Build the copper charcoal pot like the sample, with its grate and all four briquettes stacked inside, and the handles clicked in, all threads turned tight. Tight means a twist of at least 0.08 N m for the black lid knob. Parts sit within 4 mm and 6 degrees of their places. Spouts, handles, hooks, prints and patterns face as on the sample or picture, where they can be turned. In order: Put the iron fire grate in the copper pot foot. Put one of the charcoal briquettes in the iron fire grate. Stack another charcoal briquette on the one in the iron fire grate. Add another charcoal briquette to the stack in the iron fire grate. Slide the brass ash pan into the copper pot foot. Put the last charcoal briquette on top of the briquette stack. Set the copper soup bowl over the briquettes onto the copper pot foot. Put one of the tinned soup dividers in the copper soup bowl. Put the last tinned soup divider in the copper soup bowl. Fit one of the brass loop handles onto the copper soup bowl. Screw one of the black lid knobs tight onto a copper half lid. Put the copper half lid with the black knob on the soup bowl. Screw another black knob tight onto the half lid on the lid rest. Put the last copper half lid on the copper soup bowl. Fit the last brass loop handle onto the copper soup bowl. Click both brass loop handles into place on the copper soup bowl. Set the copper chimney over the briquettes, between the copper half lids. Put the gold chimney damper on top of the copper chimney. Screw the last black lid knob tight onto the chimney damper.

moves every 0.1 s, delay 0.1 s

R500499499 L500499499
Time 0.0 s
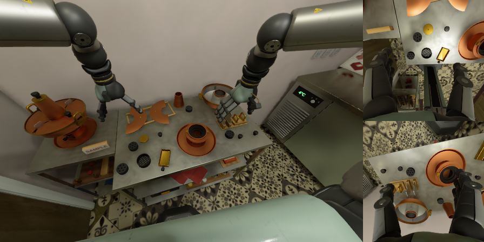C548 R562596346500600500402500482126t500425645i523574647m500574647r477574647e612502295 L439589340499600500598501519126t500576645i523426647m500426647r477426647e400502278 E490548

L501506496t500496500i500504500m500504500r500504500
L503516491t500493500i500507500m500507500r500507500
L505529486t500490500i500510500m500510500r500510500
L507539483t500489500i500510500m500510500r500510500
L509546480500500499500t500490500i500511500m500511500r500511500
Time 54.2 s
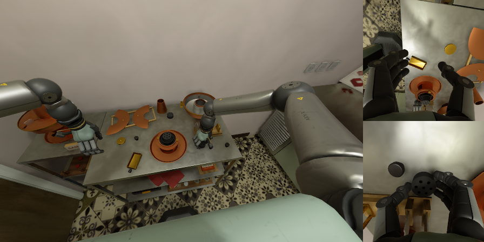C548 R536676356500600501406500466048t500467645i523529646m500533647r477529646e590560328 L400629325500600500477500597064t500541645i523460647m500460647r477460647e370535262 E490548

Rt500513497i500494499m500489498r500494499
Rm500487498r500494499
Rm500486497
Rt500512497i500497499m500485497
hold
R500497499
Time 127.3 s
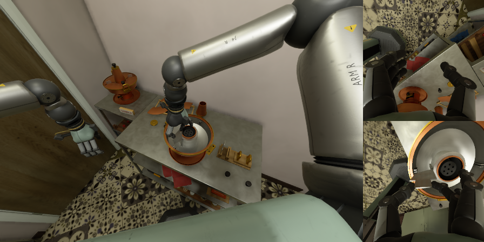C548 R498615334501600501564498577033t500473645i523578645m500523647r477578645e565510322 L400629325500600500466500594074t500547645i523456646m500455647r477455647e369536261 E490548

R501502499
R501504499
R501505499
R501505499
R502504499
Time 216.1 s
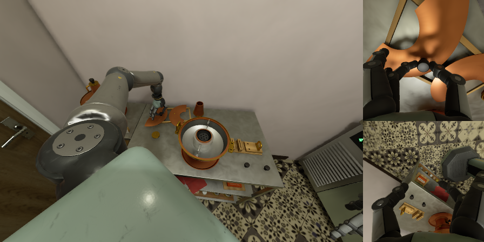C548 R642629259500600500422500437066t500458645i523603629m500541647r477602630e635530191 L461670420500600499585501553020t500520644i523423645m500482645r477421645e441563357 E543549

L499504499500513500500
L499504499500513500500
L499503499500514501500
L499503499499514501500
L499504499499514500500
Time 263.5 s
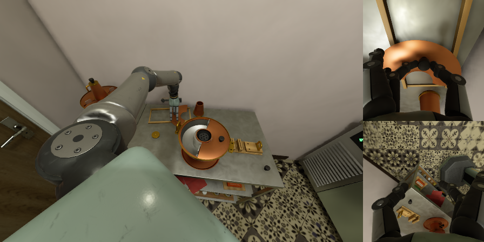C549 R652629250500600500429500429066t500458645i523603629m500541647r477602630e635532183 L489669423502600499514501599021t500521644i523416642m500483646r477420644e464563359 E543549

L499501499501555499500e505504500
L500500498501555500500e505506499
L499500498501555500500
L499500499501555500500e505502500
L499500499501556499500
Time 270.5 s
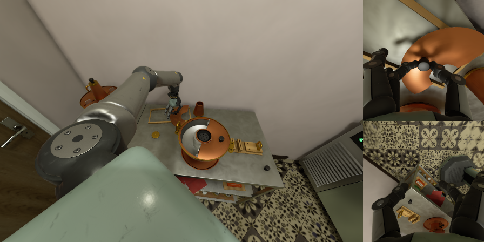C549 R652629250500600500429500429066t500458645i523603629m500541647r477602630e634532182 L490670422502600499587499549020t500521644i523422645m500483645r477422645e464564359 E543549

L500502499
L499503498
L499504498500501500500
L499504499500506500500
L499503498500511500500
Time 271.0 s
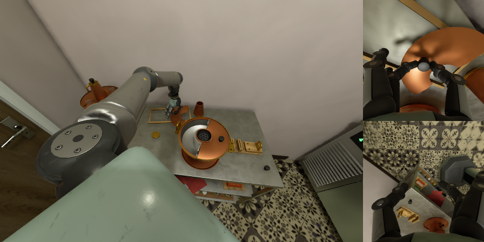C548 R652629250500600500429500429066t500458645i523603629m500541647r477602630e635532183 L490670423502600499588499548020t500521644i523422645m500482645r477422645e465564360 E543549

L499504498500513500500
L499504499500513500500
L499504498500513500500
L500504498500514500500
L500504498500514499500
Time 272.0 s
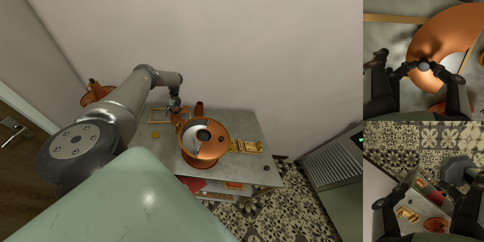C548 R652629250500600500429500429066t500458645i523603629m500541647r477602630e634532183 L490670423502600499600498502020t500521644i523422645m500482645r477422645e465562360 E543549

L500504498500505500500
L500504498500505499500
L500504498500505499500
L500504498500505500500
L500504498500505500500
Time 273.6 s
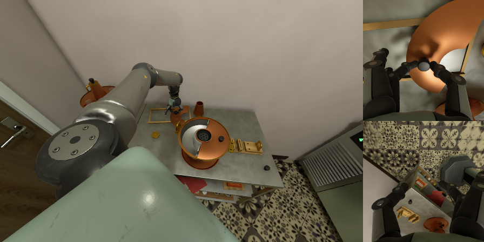C549 R652629250500600500429500429066t500458645i523603629m500541647r477602630e634532183 L490670423501600499600498491023t500522645i523422645m500481646r477422645e465561360 E543549

L499498499t500500499e502507499
L498497499500501500500t500501500m500500499e503505499
L499497499500504500500t500504500m500496500e504504498
L499498499500506500500t500506500i500488494m500493501r500488493e505504498
L499499498500508500500t500507500i500486492r500486492
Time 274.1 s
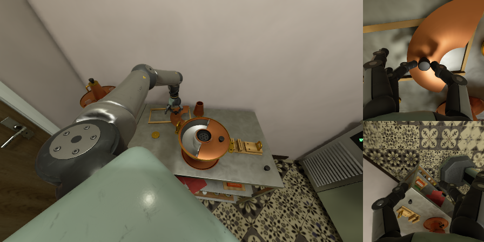C549 R652629250500600500429500429066t500458645i523603629m500541647r477602630e634532182 L490669423502600499599498487028t500525645i523422645m500479645r477422645e464562359 E543549

L499499498500508500500t500504500i500483489r500484491
Lt500501500i500485489m500498500r500485490
Lr500489492
Li500493494m500499500r500493494
L500499499
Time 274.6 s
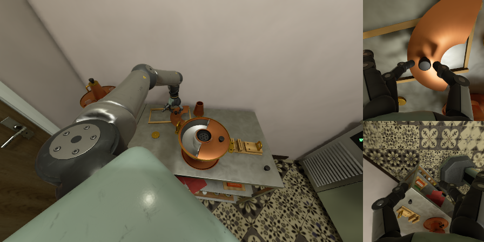C549 R652629250500600500429500429066t500458645i523603629m500541647r477602630e634532182 L490669423502600499598498479038t500529645i523400631m500473646r477400632e464562359 E543549

Lr500498498
Lr500497497
hold
Li500499500
L499499499
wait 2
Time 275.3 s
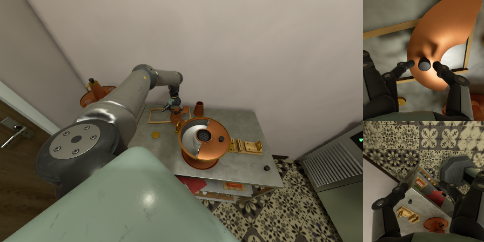C549 R652629250500600500429500429066t500458645i523603629m500541647r477602630e634532182 L490669423502600499598498479038t500529645i523397629m500473646r477400631e465562359 E543549

hold
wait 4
L500505498501501501500
L501510497502502501500
L501508497501501501500
hold
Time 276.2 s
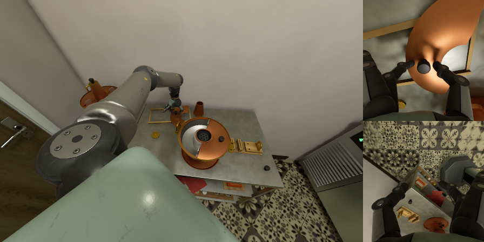C549 R652629250500600500429500429066t500458645i523603629m500541647r477602630e634532182 L490672423501600500597500477038t500529645i523397629m500473646r477400631e465563359 E543549

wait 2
Lt500497500m500503500r500498498
Lt500494500m500506500
Lt500490500m500509500
Lt500489500m500512500
Lt500489500m500512500
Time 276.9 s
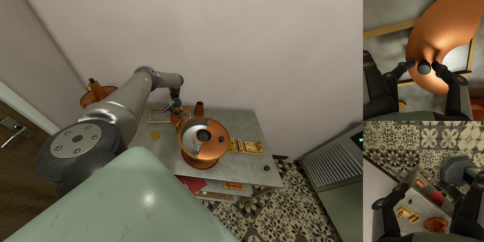C549 R652629250500600500429500429066t500458645i523603629m500541647r477602630e634532182 L490672423500600500597500478031t500525645i523397629m500476646r477400632e466564359 E543549

Lt500494498i500501501m500510497r500498498
Lt500488495i500504504m500519492r500501501
Lt500483492i500507506m500525487r500504503
Li500508506r500506505
Lt500482493i500507505m500526488r500507505
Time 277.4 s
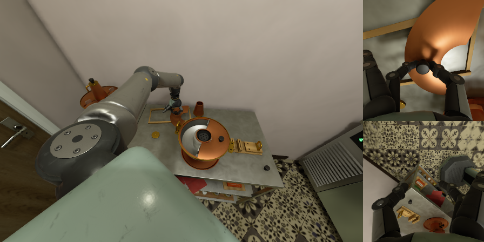C549 R652629250500600500429500429066t500458645i523603629m500541647r477602630e634532183 L490672423501600500597499478017t500518644i523402633m500484645r477403634e465564359 E543549

Li500506505r500507505
Li500507504
Li500507504r500505503
L499494499i500507504
L499484498i500507504r500504502
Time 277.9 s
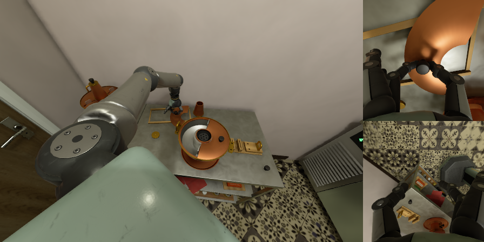C549 R652629250500600500429500429066t500458645i523603629m500541647r477602630e634532183 L490672423501600500597499478016t500518644i523412640m500484645r477411640e465564359 E543549

L501470496i500507504m500524489r500504502
L504456491
L506448486i500504502r500504502
L507446484
L507448484t500482492r500504502
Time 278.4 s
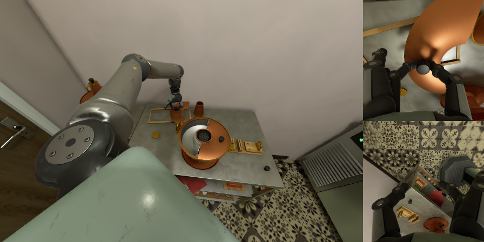C549 R652629250500600500429500429066t500458645i523603629m500541647r477602630e634532182 L492653419500600501597500477016t500518644i523420645m500485645r477417643e455548359 E543549

L507448485
L508449483
L510451479
L513458472
L517465464
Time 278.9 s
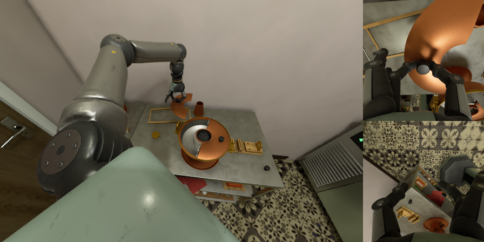C549 R652629250500600500429500429066t500458645i523603629m500541647r477602630e634532182 L496627410500600501597501477016t500518644i523421645m500485645r477420645e446535356 E543549

L520473457499500499500
L521478454e496487496
L521484453e500485496
L522490454e505485497
L519494457e507489498
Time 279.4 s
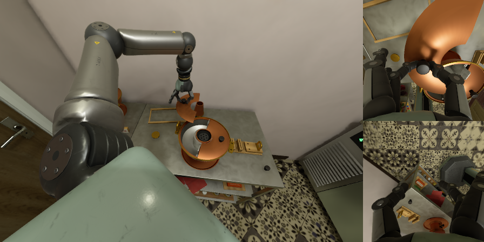C549 R652629250500600500429500429066t500458645i523603629m500541647r477602630e635532182 L506616390500600501597500477016t500518644i523421645m500485645r477420645e443530354 E543549

L517495463e507492499
L512496471
L509497478
L505498486
L502498494499500499500
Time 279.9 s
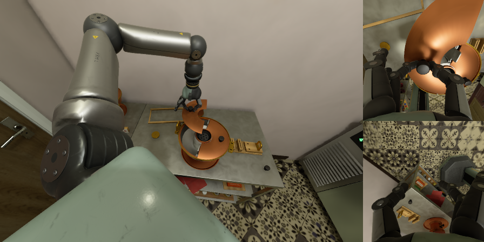C549 R652629250500600500429500429066t500458645i523603629m500541647r477602630e634532183 L514614372500600501597501477016t500518644i523421645m500485645r477420645e445526354 E543549

hold
hold
hold
hold
B502497505
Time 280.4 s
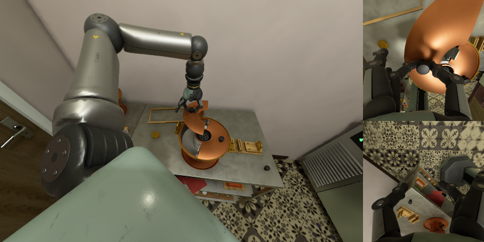C549 R652629250500600500429500429066t500458645i523603629m500541647r477602630e634532182 L515614371500600501597500477016t500518644i523421645m500485645r477420645e445526354 E543549

B507488519
B514477537
B521468551
B524464557
B522466554
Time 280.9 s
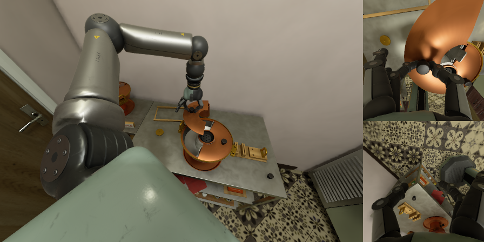C548 R653629250500600500429500429066t500458645i523603629m500541647r477602630e635532183 L516614371500600500597500477016t500518644i523421645m500485645r477420645e446526354 E543549

B517472544
B510483527
hold
hold
hold
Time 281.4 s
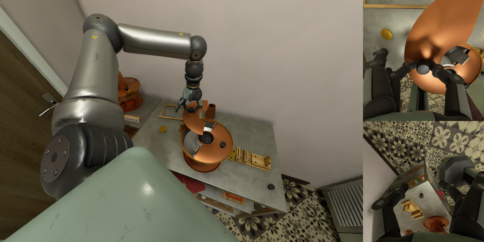C549 R651629250500600500429500429066t500458645i523603629m500541647r477602630e633532183 L514614371500600501597500477016t500518644i523421645m500485645r477420645e443526354 E543549

hold
hold
hold
hold
hold
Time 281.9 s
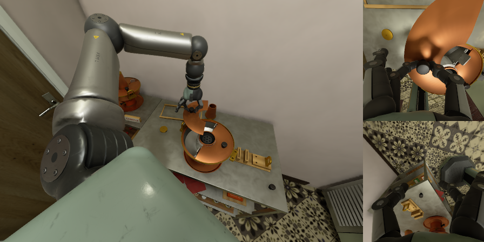C549 R652629250500600500429500429066t500458645i523603629m500541647r477602630e634532183 L515614371500600500597500477016t500518644i523421645m500485645r477420645e445526354 E543549

hold
hold
L500488497500501500500e503492498
L501481493500503500500e503484495
L501489483500509499500e501487495
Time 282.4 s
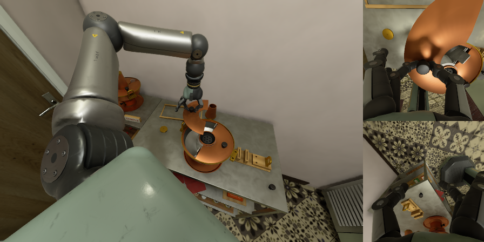C549 R652629250500600500429500429066t500458645i523603629m500541647r477602630e634532182 L515610370500600501597500475016t500518644i523421645m500485645r477420645e445523353 E543549

L500503473500515499500
L500511468501518500500
L501512469501518500500
L501513473500516500500
L501512479500512500500
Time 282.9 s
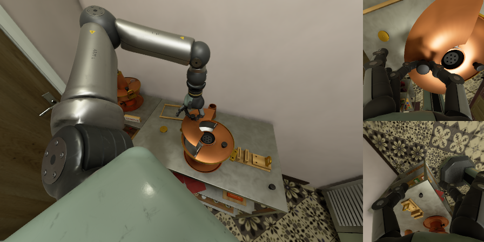C549 R652629250500600500429500429066t500458645i523603629m500541647r477602630e634532183 L516616356500600502585501448016t500518644i523421645m500485645r477420645e446523353 E543549

L500514487
L499514494499502499500
L498509498t500481492i500501500m500523490r500502500
hold
hold
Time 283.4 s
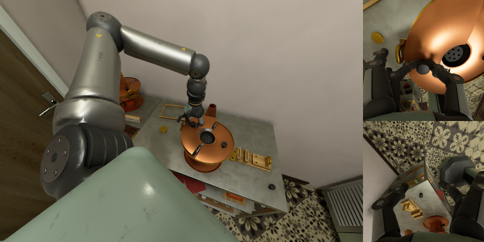C549 R652629250500600500429500429066t500458645i523603629m500541647r477602630e634532182 L516622352500600501582501442016t500518644i523422645m500485645r477422645e447525354 E543549

hold
hold
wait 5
L500500500
L500502502499500499500
L500503503498500498500
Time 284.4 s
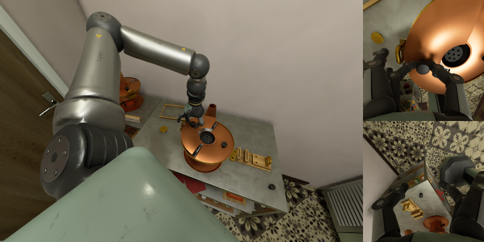C549 R652629250500600500429500429066t500458645i523603629m500541647r477602630e634532183 L517622353500600501582501443015t500518644i523422645m500485645r477422645e447526354 E543549

L500503503
L500503502499500498500
L500503500
L500503499
L500503498
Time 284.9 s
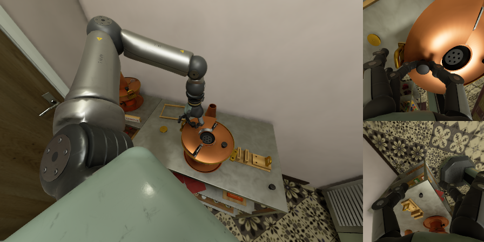C549 R652629250500600500429500429066t500458645i523603629m500541647r477602630e634532182 L517625354503600499582497443015t500518644i523422645m500485645r477422645e446527355 E543549

L500504498
L499504499
L499504499
L500503499
L500503499
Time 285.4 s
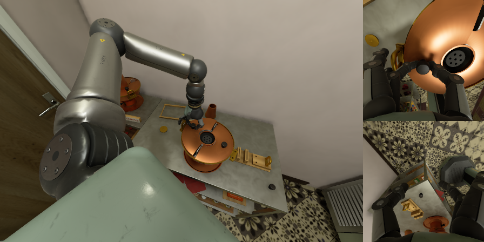C549 R652629250500600500429500429066t500458645i523603629m500541647r477602630e634532183 L517628354503600499582497443015t500518644i523422645m500485645r477422645e447529355 E543549

L500504499
L499504499
L499503499
L499503499
L499498499
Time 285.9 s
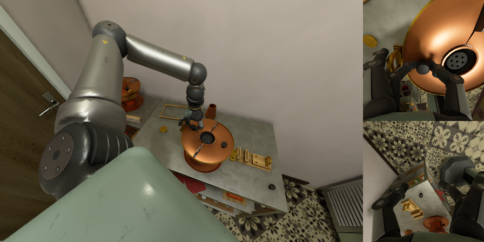C549 R652629250500600500429500429066t500458645i523603629m500541647r477602630e634532183 L518631354503600499582497442015t500518644i523422645m500485645r477422645e448530356 E543549

hold
hold
hold
hold
hold
hold
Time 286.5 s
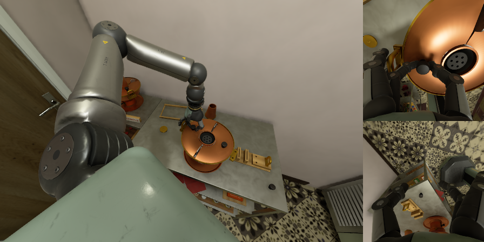C549 R652629250500600500429500429066t500458645i523603629m500541647r477602630e634532183 L518630354503600499582497442015t500518644i523422645m500485645r477422645e448530356 E543549

L499497499
L499495499499501501500
L499493498
L500494498499500501500
hold
L499501499
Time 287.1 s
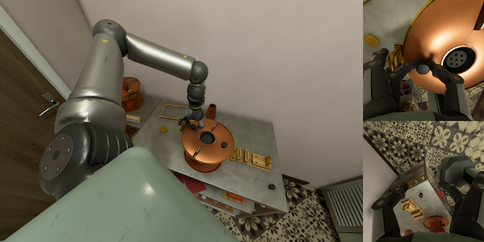C549 R652629250500600500429500429066t500458645i523603629m500541647r477602630e634532183 L518629353501600498581498442015t500518644i523422645m500485645r477422645e448529356 E543549

L499503499
L499504499
L499504499
L499504499
L499503499
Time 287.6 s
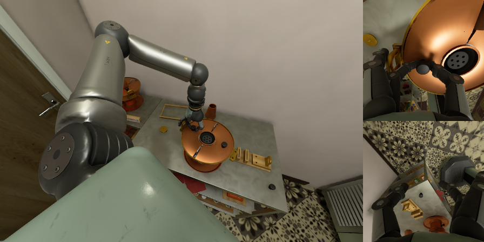C549 R652629250500600500429500429066t500458645i523603629m500541647r477602630e634532182 L518631353501600498581498442015t500518644i523422645m500485645r477422645e449530356 E543549

L499498499
hold
hold
hold
hold
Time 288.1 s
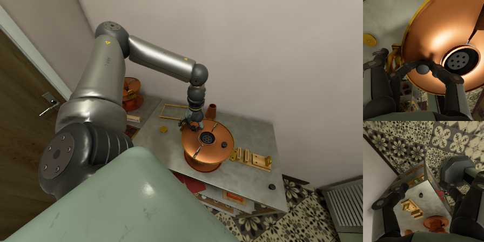C549 R652629250500600500429500429066t500458645i523603629m500541647r477602630e634532183 L518631353501600498581498442015t500518644i523422645m500485645r477422645e449530356 E543549

hold
R496502509500498500500 Lt500484493m500519493
R493506521500496500500 L499500500t500493498m500508498
R489510533500494500500 Lt500501500m500500501
R487512540500493500500 Lm500499500
R485513545500492500500
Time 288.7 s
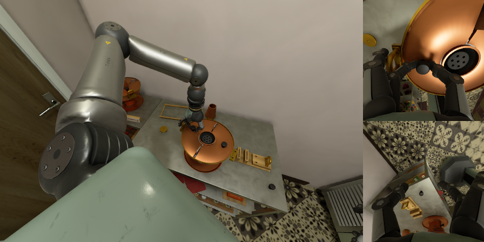C548 R650632258500600500433500426066t500458645i523603629m500541647r477602630e635532192 L518631353501600498581498442017t500519645i523422645m500484646r477422645e449531357 E543549

R485514546500492500500 Lt500500499m500499500
R485514546501492500500e495506549 Lt500502499i500497499m500497500r500497499
R485513546501492500500e492506548 Lt500506500i500492496m500492501r500492496
R485513545501492499500e489508549 Lt500511500i500486492m500486501r500487493
R485514546501491499500 L499498499t500509501i500486492m500485502r500486492
